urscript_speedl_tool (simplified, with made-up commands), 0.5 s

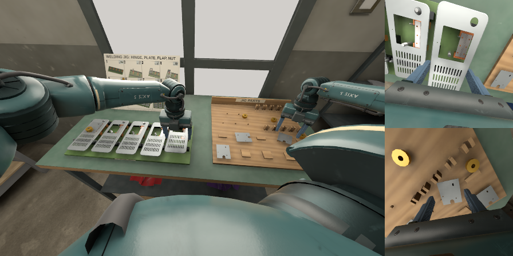R 435 430 396, -1 99 -15, 82 -8 -57, 71. L -60 411 354, 0 100 0, 100 0 -8, 85. Base. Head -25 46. Camera 483, 0 72 70, 100 0 0

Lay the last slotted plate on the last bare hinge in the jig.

right: speedl(in_tool([0.000, 0.000, 0.000, 0.00, 0.00, 0.00]), a=5)
right: rq_move(89)
left: speedl(in_tool([-0.004, -0.001, 0.059, -0.02, 0.00, 0.02]), a=5)
left: rq_move(83)
set_base([0.000, 0.000, 0.000])
set_head([0.00, 0.00])
